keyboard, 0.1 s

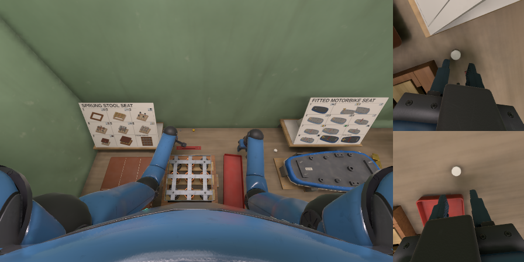R 300 863 398, 0 99 13, 100 0 -1, 42. L -176 889 426, -16 98 9, 51 0 86, 33. Base. Head 0 58. Camera 947, 0 85 53, 100 0 0

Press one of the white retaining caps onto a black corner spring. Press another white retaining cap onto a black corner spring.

R> f8 w8 i1
